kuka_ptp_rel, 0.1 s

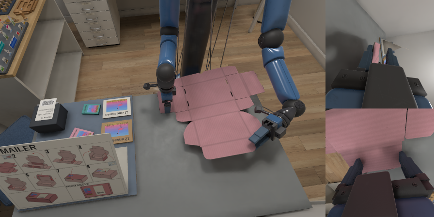R joints 11 -7 112 0 -104 -101, 381 -274 15, 0 0 -100, 100 -1 0, 94. L joints 0 24 57 85 -60 -30, 675 26 119, 48 -86 -15, -29 -32 90, 36. Torso joints 695. Base. Camera 848 -332 761, -50 4 -86, 13 99 -2

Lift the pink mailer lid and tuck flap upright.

R: GRIP(94.0)
L: PTP_REL {A1 0.65, A2 -1.26, A3 1.99, A4 4.47, A5 -3.67, A6 -6.13}
L: GRIP(36.0)
